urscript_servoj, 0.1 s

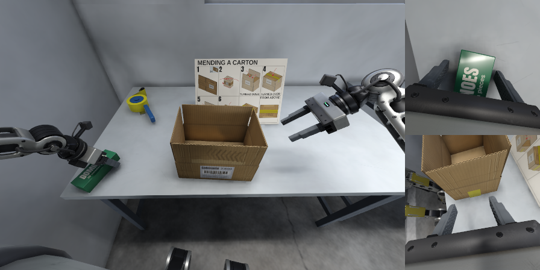R joints 52 41 -34 79 -81 97 -69, 493 -197 178, -9 70 -71, 99 12 0, 65. L joints -13 96 -24 111 -106 35 19, 366 438 21, 34 -5 -94, -16 -99 0, 90. Torso joints 385. Base. Head 10 46. Camera 119 15 489, 69 12 -72, 18 -98 0
servoj([0.9113, 0.7153, -0.5868, 1.3736, -1.4051, 1.6894, -1.2030]) # right
rq_move(105) # right
servoj([-0.2183, 1.6805, -0.4135, 1.9294, -1.8469, 0.6024, 0.3392]) # left
rq_move(46) # left
set_torso([0.385])
set_base([0.000, 0.000, 0.0000])
set_head([0.1783, 0.7981])

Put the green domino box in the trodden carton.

servoj([0.9116, 0.7154, -0.5868, 1.3744, -1.4052, 1.6895, -1.2021]) # right
servoj([-0.2109, 1.8381, -0.5823, 1.9957, -1.8539, 0.4026, 0.4206]) # left
set_base([0.000, 0.000, -0.0004])
